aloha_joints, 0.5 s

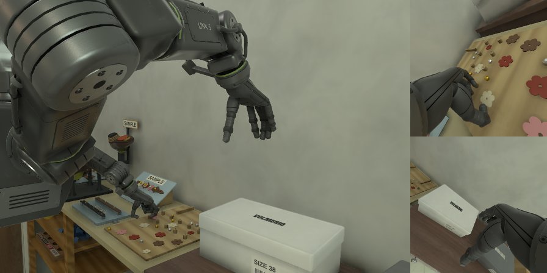R joints 37 121 -12 124 112 -64 26, 372 -372 419, 0 0 -100, 100 0 0, 81, tips 13 -10 103, 18 89 104, 3 90 105, -11 90 102, -24 88 86. L joints 80 56 -113 108 42 -33 51, 500 194 34, 0 0 -100, -88 48 0, 27, tips 13 -12 91, 13 -67 91, 5 -37 62, -8 -34 56, -18 -33 50. Torso joints 758. Base. Camera -104 -767 494, 68 72 -13, 73 -68 2
[1.395, 0.982, -1.971, 1.887, 0.727, -0.576, 0.882, 0.34, 0.013, -0.012, 0.091, 0.013, -0.067, 0.091, 0.005, -0.037, 0.062, -0.008, -0.034, 0.056, -0.018, -0.033, 0.050, 0.639, 2.118, -0.204, 2.162, 1.949, -1.116, 0.448, 1.00, 0.013, -0.010, 0.103, 0.018, 0.089, 0.104, 0.003, 0.090, 0.105, -0.011, 0.090, 0.102, -0.024, 0.088, 0.086, 0.758, 0.000, 0.000, 0.000]

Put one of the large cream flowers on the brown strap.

[1.321, 0.953, -1.956, 1.825, 0.663, -0.538, 0.911, 0.34, 0.012, -0.011, 0.091, 0.014, -0.067, 0.091, 0.006, -0.037, 0.062, -0.008, -0.034, 0.056, -0.018, -0.033, 0.050, 0.638, 2.117, -0.204, 2.162, 1.949, -1.116, 0.448, 1.00, 0.013, -0.010, 0.103, 0.018, 0.089, 0.104, 0.003, 0.090, 0.105, -0.011, 0.090, 0.102, -0.024, 0.088, 0.086, 0.758, 0.000, 0.000, 0.000]
